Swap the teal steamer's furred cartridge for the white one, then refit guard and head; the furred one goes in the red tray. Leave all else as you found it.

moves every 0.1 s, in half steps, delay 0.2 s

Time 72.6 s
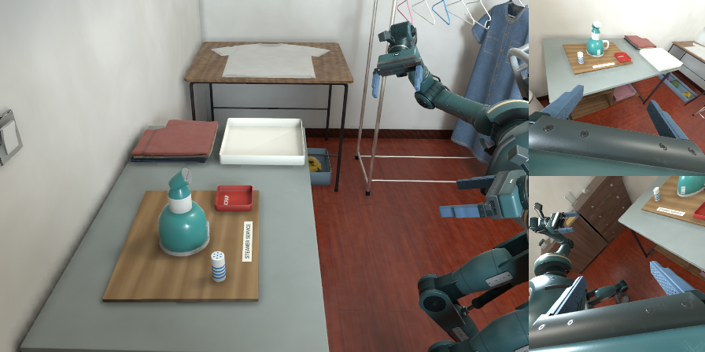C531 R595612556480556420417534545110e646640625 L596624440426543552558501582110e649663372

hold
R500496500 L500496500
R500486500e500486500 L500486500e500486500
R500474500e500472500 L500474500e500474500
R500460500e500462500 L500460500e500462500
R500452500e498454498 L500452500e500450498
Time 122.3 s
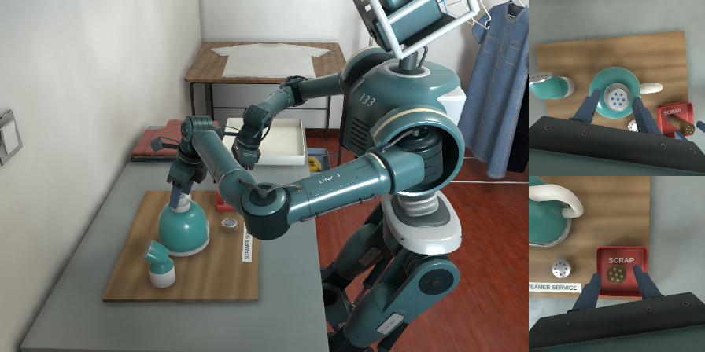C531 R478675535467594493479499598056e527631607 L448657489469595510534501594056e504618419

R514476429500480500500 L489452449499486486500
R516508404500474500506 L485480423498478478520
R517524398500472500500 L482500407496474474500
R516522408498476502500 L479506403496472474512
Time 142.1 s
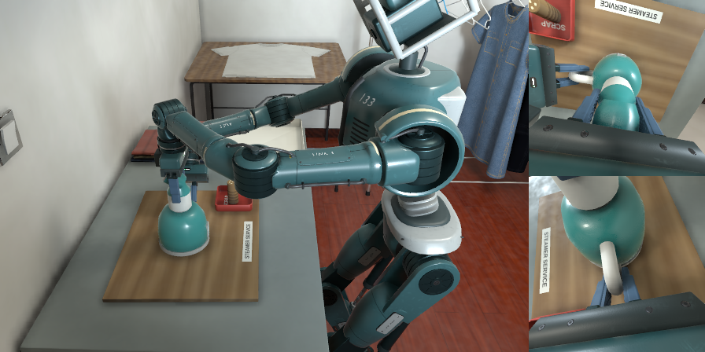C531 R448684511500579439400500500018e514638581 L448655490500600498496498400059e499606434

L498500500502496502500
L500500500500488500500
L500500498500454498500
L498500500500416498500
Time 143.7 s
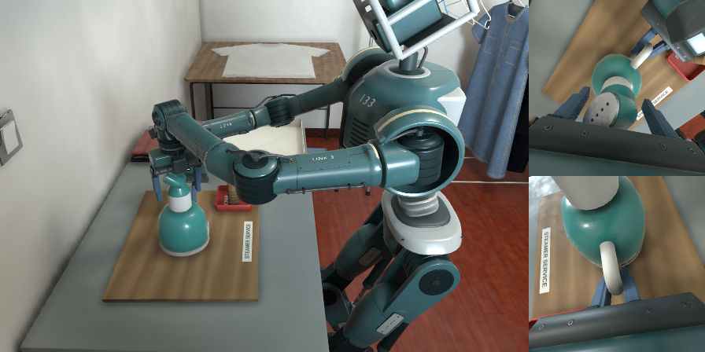C531 R448684511500579439400500500018e514638581 L448655490500600500584500554090e499608434

L500500500498392498460
L500500500500400500460
L498500500500436500460
L498502500500476500460
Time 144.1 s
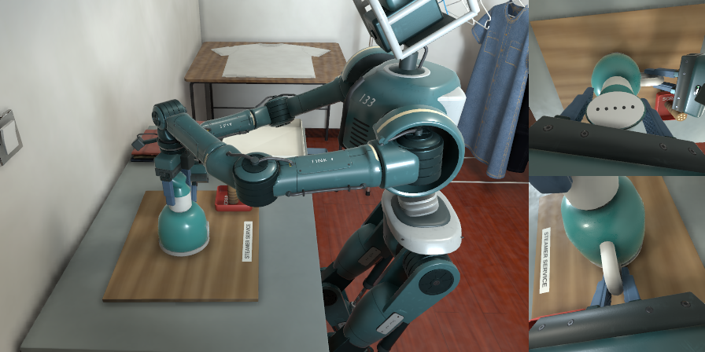C531 R448684511500579439400500500018e514638581 L448655490500600500522500598073e499610435

L500500502500496500460
L500500500500508500490
L500500500500544500490
L500500500500584502490
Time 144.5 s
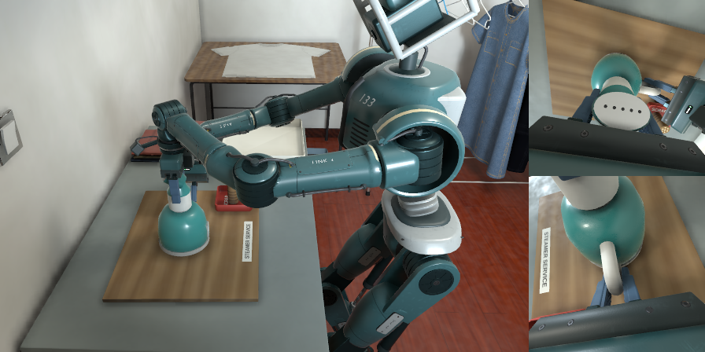C531 R448684511500579439400500500018e514638581 L448655490500600500503500600057e499611434

L500500500500604502500
L500500500500608502500
L500500500500608502500
L500500500502610502500
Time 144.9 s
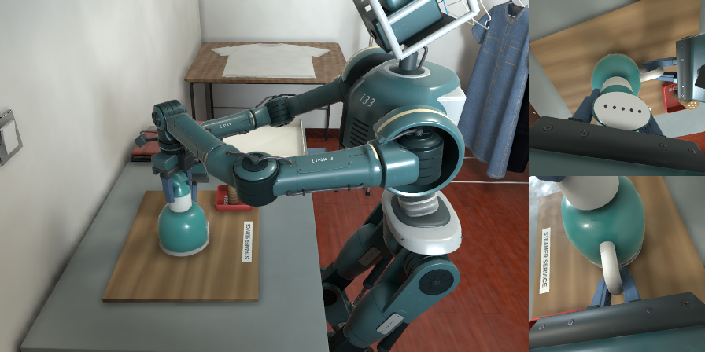C531 R448684511500579439400500500018e514638581 L448655490500600500559500581057e499610434

L500500500502610502500
L500500500502608502500
L500500500502608502500
L500500500502608502500
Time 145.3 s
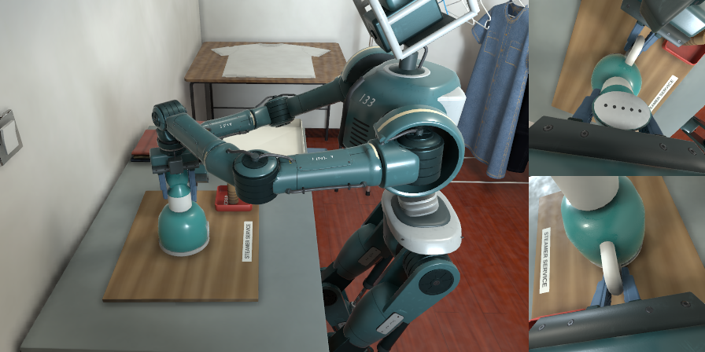C531 R448684511500579439400500500018e514638581 L448655490500600500599500515057e499609434

L500502500502608504500
L500502500502608504500
L498502500502608504500
L498502500502608504500
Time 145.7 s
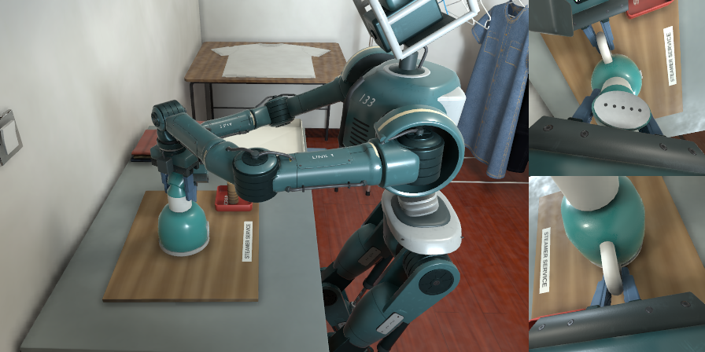C531 R448684511500579439400500500018e514638581 L448655490501600500581499441057e499607434

L498502500504608504500
L498502500504602504500
L498502500504566502500
hold
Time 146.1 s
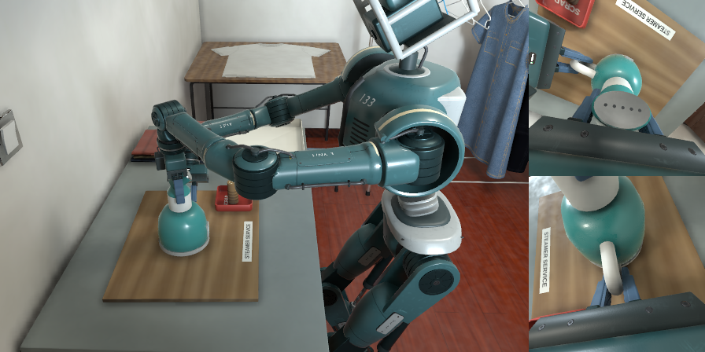C531 R448684511500579439400500500018e514638581 L448655489501600499516498401057e499606434

L500500502504504502500
hold
hold
hold
